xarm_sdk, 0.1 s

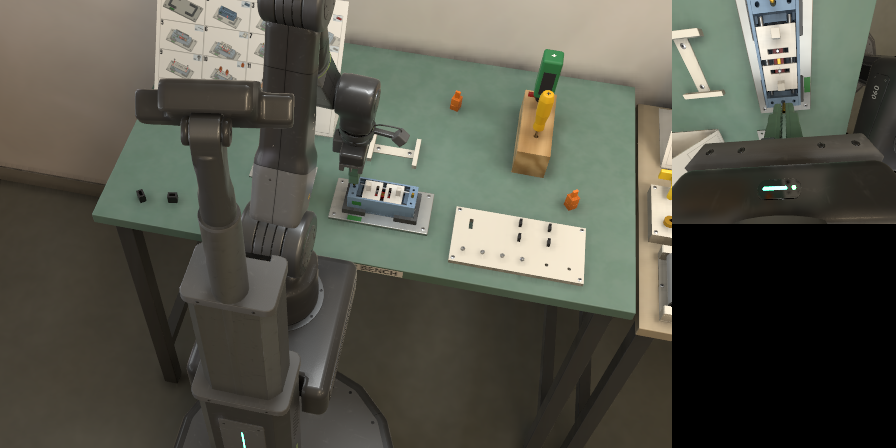R 350 -86 90, 0 0 -100, -100 1 0, 5. Base. Camera -758 -253 1432, 59 11 -80, 20 -98 2
arm.set_servo_cartesian([350.3, -86.2, 89.8, 179.9, 0.1, -90.5])
arm.set_gripper_position(37)
base.move(0.0, 0.0, 0.0)

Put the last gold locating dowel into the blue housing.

arm.set_servo_cartesian([350.7, -86.3, 86.5, 179.9, 0.1, -90.5])
arm.set_gripper_position(0)
base.move(-0.2, 0.0, 0.0)
